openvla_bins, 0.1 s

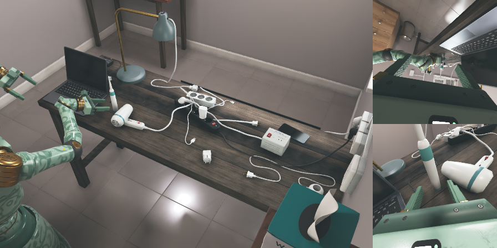R -428 -101 1756, 80 -4 60, 50 60 -62, 60. L -787 -169 1662, 76 54 35, 16 -69 70, 110. Base. Camera 2029, -2 -72 -70

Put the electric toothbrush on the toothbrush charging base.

130 127 129 128 128 128 139 128 128 128 128 128 128 255 128 128 128
